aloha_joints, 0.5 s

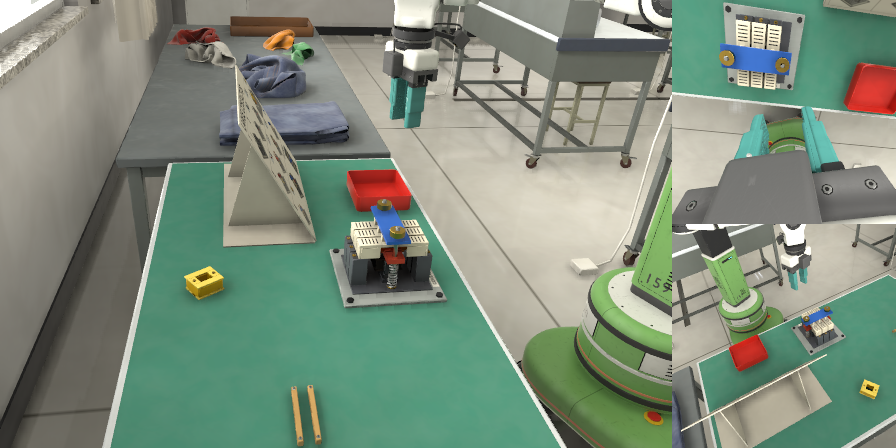R joints 69 97 -93 118 95 -84 52, 791 -153 302, 0 0 -100, -6 -100 0, 38. Torso joints 512. Base. Camera 1409 638 639, -46 -74 -49, -86 50 4
[1.203, 1.691, -1.618, 2.055, 1.657, -1.475, 0.905, 0.40, 0.512, 0.000, 0.000, 0.000]

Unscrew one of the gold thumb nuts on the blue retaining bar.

[1.092, 1.670, -1.639, 1.950, 1.634, -1.472, 0.916, 0.40, 0.513, 0.000, 0.000, 0.000]
